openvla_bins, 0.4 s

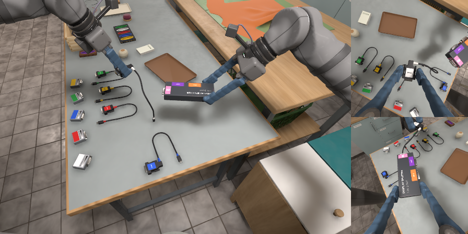R 102 -81 576, -63 45 64, 6 -79 62, 59. L -172 -158 609, 29 39 87, 64 60 -48, 37. Camera 600, 0 -62 -79

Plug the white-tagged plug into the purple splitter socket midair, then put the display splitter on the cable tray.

94 116 99 128 144 149 100 163 91 132 128 93 82 0
